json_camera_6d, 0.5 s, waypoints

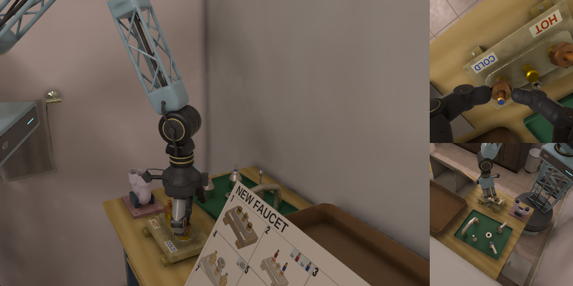R -80 214 1030, 0 93 36, 13 -36 92, 27, tips 0 -26 158, 30 125 156, 0 24 161, -30 122 159. Camera 1453, -1 -93 -36
{"arm": {"position": [-0.080, 0.214, 1.030], "rotation": [-0.992, -0.042, 0.121, 0.128, -0.358, 0.925], "gripper": 0.027, "thumb": [0.000, -0.026, 0.158], "index": [0.030, 0.125, 0.156], "middle": [0.000, 0.024, 0.161], "ring": [-0.030, 0.122, 0.159]}}

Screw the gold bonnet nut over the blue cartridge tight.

{"arm": {"position": [-0.080, 0.215, 1.030], "rotation": [-0.979, -0.070, 0.193, 0.206, -0.354, 0.913], "gripper": 0.012, "thumb": [0.000, -0.020, 0.154], "index": [0.030, 0.113, 0.166], "middle": [0.000, 0.011, 0.154], "ring": [-0.030, 0.111, 0.168]}}
